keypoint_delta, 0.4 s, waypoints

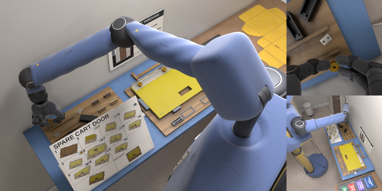R -451 1371 815, -1 100 3, -99 0 -12, 14, tips 0 -20 158, 15 12 158, -15 20 161. Base. Camera 1402, 0 81 58, 100 -1 0

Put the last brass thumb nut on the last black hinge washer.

R500495500487500498514500501t500506498i500500500m500492496 B500501500
